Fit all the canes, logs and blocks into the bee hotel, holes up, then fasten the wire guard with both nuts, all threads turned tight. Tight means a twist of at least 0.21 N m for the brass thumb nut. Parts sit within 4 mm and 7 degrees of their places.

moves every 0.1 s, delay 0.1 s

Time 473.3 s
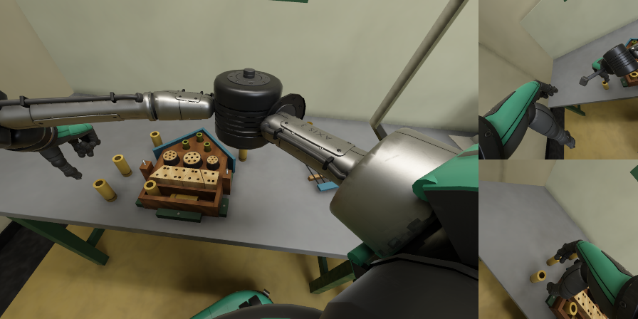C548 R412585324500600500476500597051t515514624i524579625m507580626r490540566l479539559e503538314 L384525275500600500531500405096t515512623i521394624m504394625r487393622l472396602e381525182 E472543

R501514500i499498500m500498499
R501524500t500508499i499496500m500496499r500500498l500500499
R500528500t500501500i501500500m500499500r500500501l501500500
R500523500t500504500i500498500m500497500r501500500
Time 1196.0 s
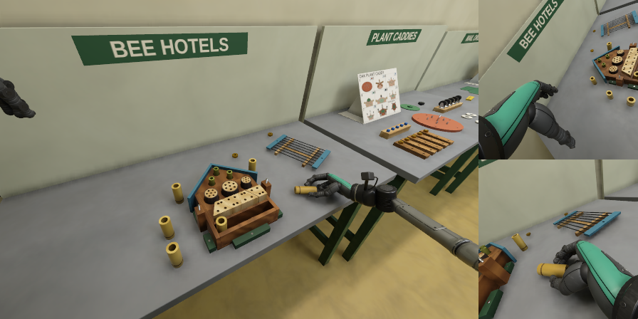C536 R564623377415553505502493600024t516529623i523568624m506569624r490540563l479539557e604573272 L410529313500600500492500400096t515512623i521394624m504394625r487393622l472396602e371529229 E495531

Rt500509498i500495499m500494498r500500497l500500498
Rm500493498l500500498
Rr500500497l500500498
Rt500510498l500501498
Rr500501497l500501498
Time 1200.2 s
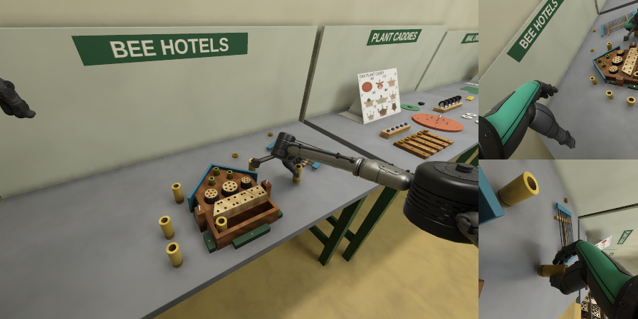C536 R553613391553585499502500600023t515529624i524565625m506568625r490542558l478541553e578550301 L410529313500600500492500400096t515512623i521394624m504394625r487393622l472396602e371529229 E495531

R500499499l500500499
hold
hold
R499501499501500504500t500507498i499498499m500495498r500500499
R498502499502500508500
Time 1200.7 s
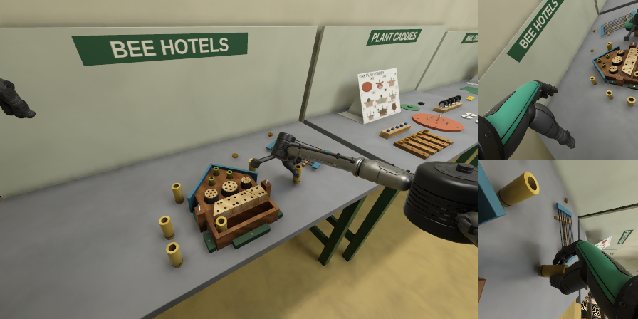C536 R553613391553585499502500600023t515528624i524565625m506568625r490543557l478541551e578551301 L410529313500600500492500400096t515512623i521394624m504394625r487393622l472396602e371529229 E495531

R499504499502500507500t500506499i500499500
R499504499501500504500t500508498i500498500
R500503499500500502500t500509498m500494498
R499501500
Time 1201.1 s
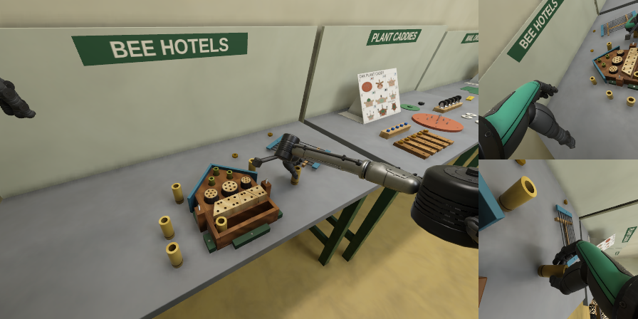C536 R552614390546589501502498600023t515528624i524565625m506568625r490543556l478541551e581551300 L410529313500600500492500400096t515512623i521394624m504394625r487393622l472396602e371529229 E495531

Rt500508498m500495498
Rt500507498
hold
Rt500507499
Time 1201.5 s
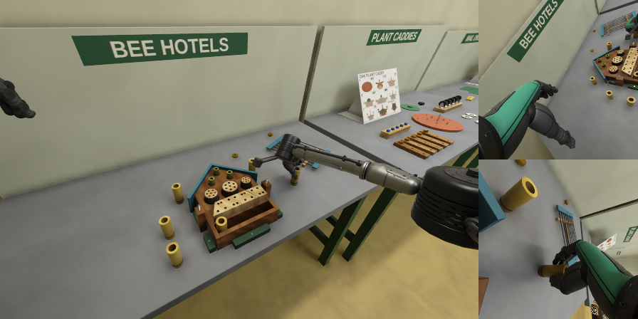C536 R552615390545589500502498600023t515528624i524565625m506568625r490543556l478541551e581552300 L410529313500600500492500400096t515512623i521394624m504394625r487393622l472396602e371529229 E495531

Rt500505499i500499500m500496499
Rt500502500m500499500
Rt500500499i500501500m500501500
Rt500499500i500502500m500501500
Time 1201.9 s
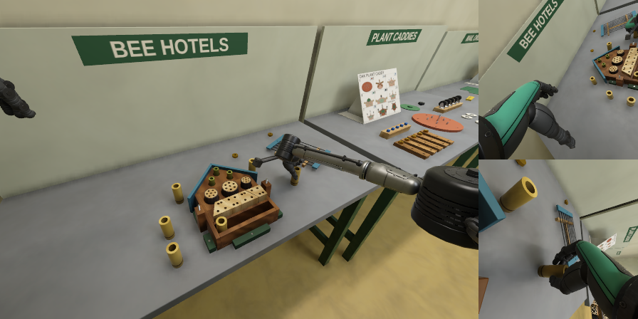C536 R552615390545589500502498600024t515528624i524565625m506568625r490543556l478541551e581552300 L410529313500600500492500400096t515512623i521394624m504394625r487393622l472396602e371529229 E495531

Rt500498500i500502500m500502500
Rt500497500i500503500m500502500
Rt500494500i500507500m500505500r500499501l500499501
Rt500489500i500512500m500511500r500497503l501498503
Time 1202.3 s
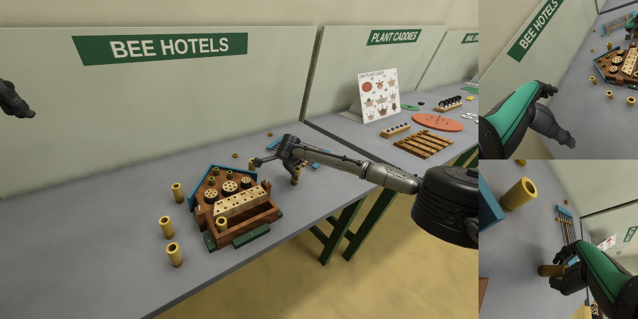C536 R552615390545589500502498600029t515525624i524568625m506571625r490543556l478541551e581552300 L410529313500600500492500400096t515512623i521394624m504394625r487393622l472396602e371529229 E495531

Rt500490500i500511500m500509500r500498506l501498505
Rm500505500l501499503
Rr500500503l500500502
Rr500500502l500500502
